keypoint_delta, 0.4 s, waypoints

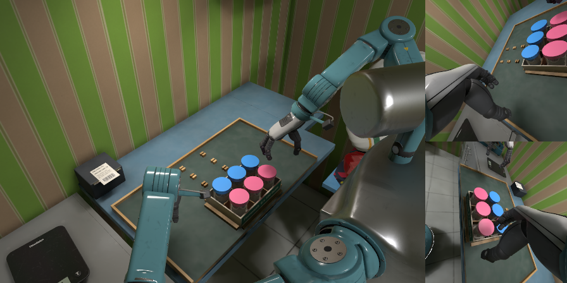R 200 658 727, 14 99 1, -99 14 -3, 66, tips 15 7 125, 21 87 125, 4 88 125. L -114 660 534, 0 100 0, 20 0 -98, 65, tips 15 -7 124, 21 -87 125, 4 -87 125. Base. Camera 824, -1 64 77, 100 2 0

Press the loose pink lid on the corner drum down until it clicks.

R541467558468513500476493501t500500500i500500500m500500500 L500500500502501495500501504t500500500i500500500m501500501 B500500500
